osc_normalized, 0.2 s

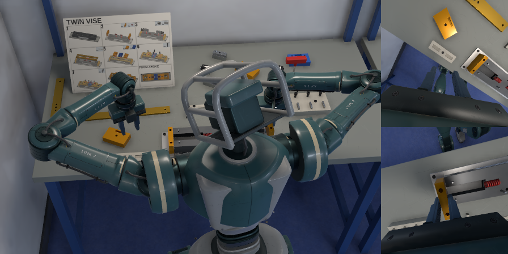R 349 -245 95, 0 0 -100, 16 99 0, 18. L 377 252 175, 1 -1 -100, 21 -98 1, 39. Base. Camera -715 307 1409, 64 -16 -75, -24 -97 -1

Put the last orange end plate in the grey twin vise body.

[-0.002, -0.014, -0.017, -0.007, -0.011, -0.013, 0.84, 0.000, 0.000, 0.000, 0.000, 0.000, 0.000, 0.29, 0.000, 0.000, 0.000]
